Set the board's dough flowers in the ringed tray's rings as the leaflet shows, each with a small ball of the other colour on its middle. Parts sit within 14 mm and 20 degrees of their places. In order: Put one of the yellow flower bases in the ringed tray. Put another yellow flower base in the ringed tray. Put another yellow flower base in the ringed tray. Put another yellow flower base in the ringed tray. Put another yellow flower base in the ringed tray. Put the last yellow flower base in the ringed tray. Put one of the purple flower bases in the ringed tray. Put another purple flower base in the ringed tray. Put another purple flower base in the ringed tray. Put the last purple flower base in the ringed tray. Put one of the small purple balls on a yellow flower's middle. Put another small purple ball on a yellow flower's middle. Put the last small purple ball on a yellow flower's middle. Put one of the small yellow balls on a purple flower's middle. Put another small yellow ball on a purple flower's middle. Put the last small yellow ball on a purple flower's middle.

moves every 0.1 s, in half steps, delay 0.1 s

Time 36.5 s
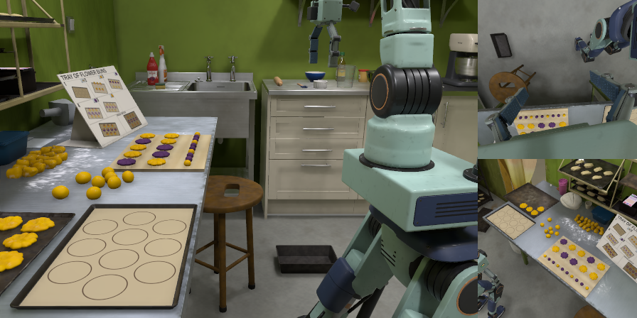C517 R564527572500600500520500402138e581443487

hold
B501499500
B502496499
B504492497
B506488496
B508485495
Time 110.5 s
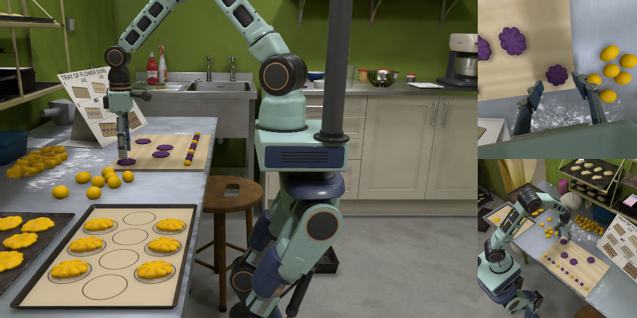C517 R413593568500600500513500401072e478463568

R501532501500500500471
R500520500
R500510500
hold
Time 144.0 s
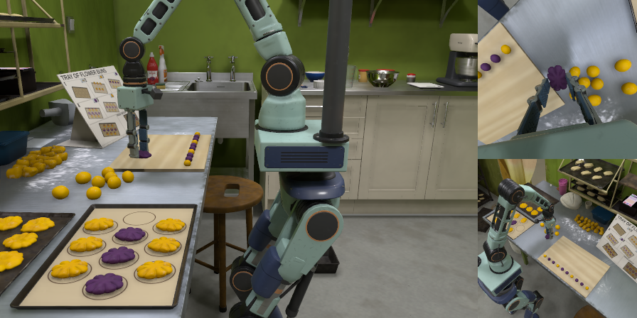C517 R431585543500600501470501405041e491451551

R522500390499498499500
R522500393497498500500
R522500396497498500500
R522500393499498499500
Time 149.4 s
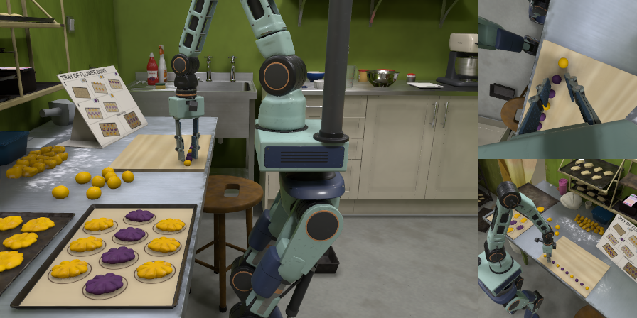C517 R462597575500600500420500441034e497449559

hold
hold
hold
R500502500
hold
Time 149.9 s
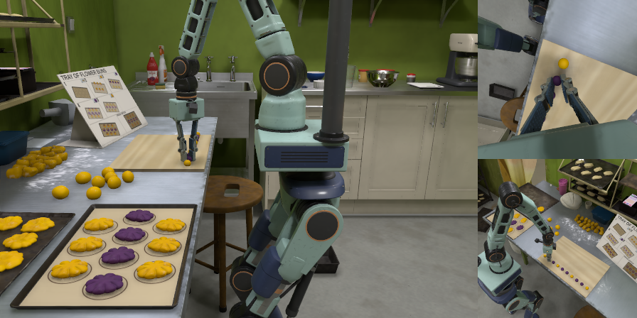C517 R462598575500600500420500441018e496449560

R500498500
R500486500
R500472500
R500456500
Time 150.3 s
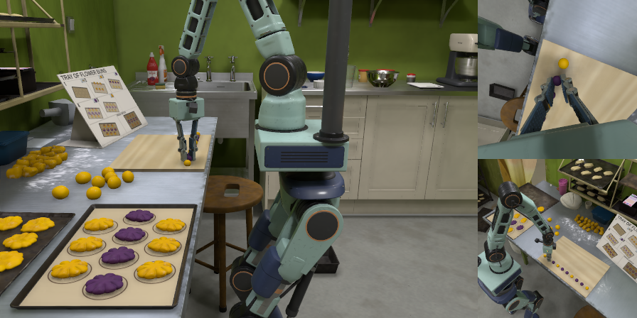C517 R462598575500600500420500441018e497449559

R500450500
R500466500
R500488500
hold
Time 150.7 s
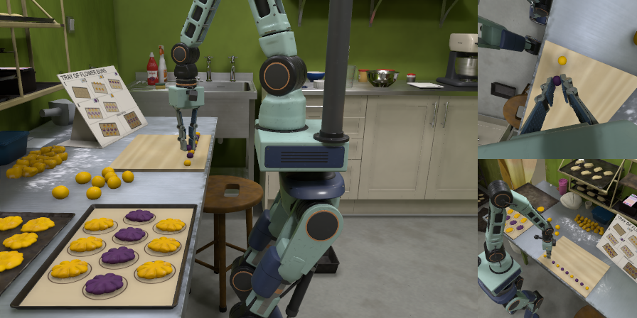C517 R462589575500600500420500441018e506445555

hold
R501492482
R501484460
R501484428
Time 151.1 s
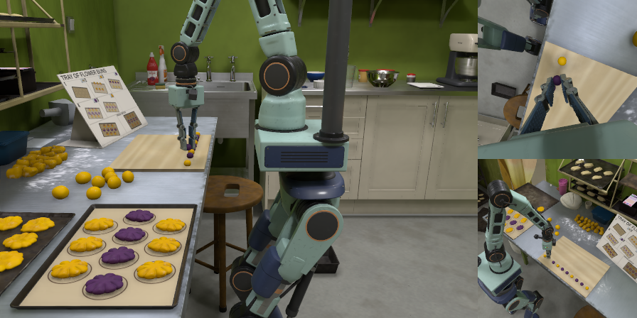C517 R461588574500600500420500441018e506445554

R501488401
R502492388
R505496385
R503500384497500500500
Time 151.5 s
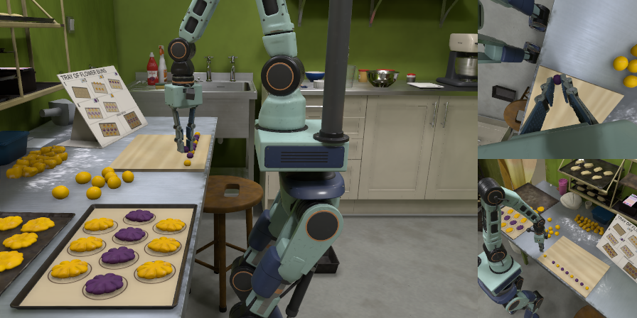C517 R462585555500600501420501441018e511443547

R502502385
R502500388
R503500384
R502500385e478506480
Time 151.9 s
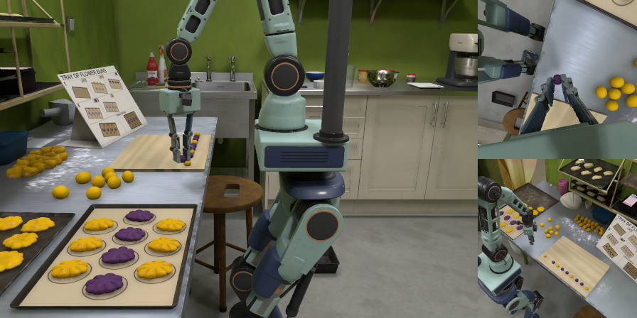C517 R463585530500600501420501441018e512442541

R502502385
R500500387
R502500385
R502500385
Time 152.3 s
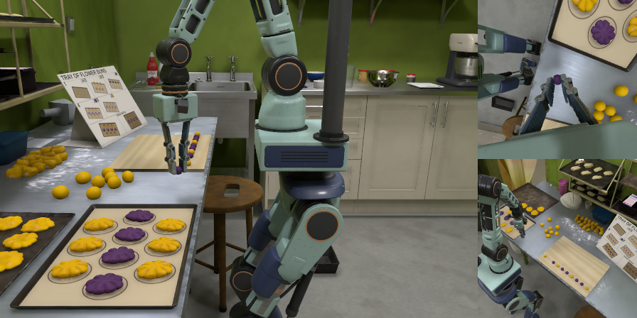C517 R463585505500600501420501441018e506444534

R502502385
R502502388
R502500388
R502498388497500500500
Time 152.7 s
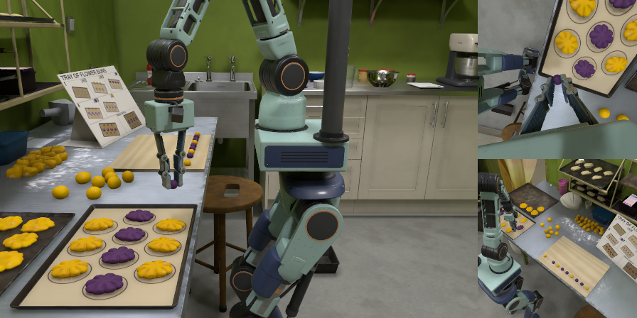C517 R464585480500600501419501441018e500448524

R503500387
R503500387
R502500385
R502502385e477540442
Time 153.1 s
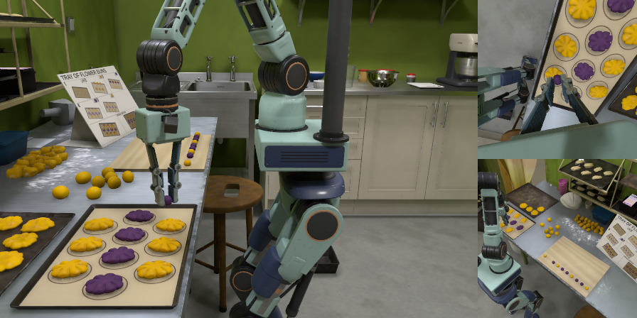C517 R465585456500600501419501441018e495454511

R502504391
R502508391
R502518391
R502538412
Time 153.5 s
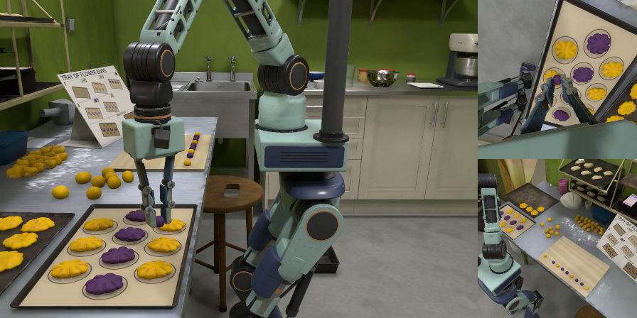C517 R465586431500600501419501441018e490464497

R500550441
R500546470
R500534492
R499518501
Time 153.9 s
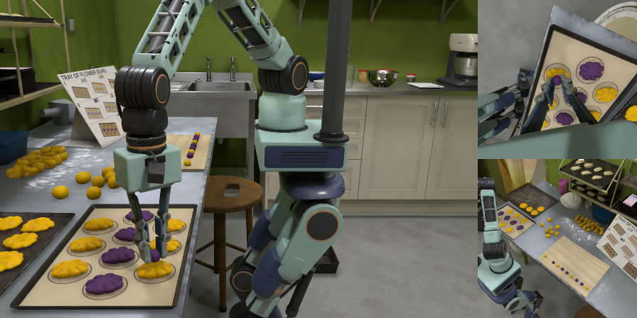C517 R466595417500600501420501441018e488476485

R499508501497500500514
R499504501
R499500501500500500500
R500500500
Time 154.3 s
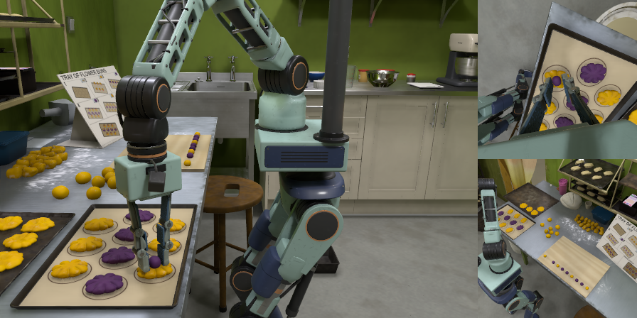C517 R466598417500600500419500441030e488476485

hold
hold
hold
R500480500
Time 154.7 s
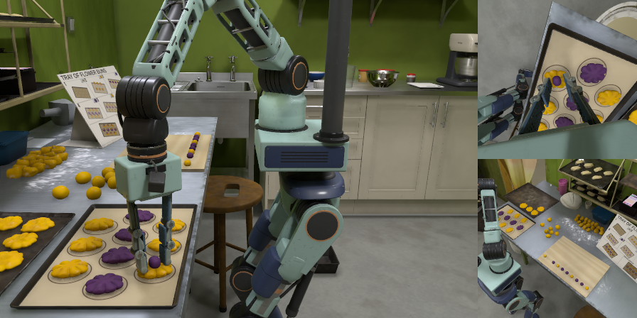C517 R466598417500600500419500441032e488477485

R500458506
R500446535
R499448567500500500505
R497460592e508440572
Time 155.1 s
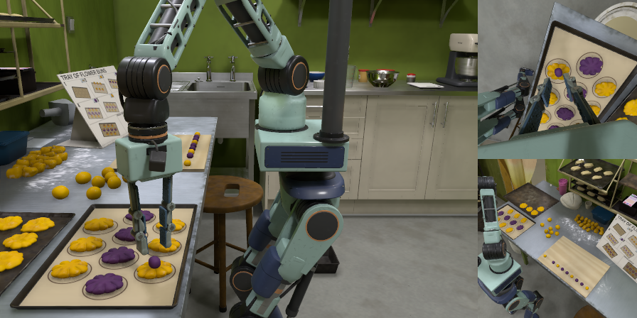C517 R465589422500600500419500441032e490471489

R499480605
R497494611
R497498611
R498500609
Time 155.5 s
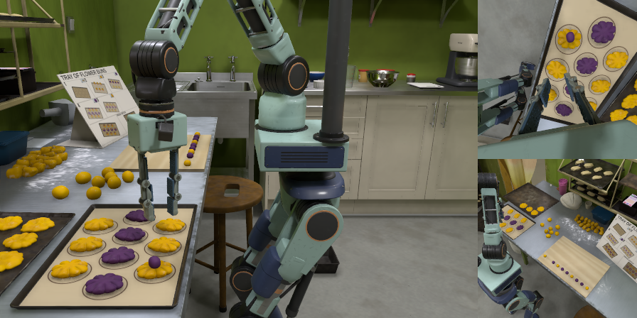C517 R465585445500600499419499441037e492459505

R498500609
R497500611
R497500611
R498500609
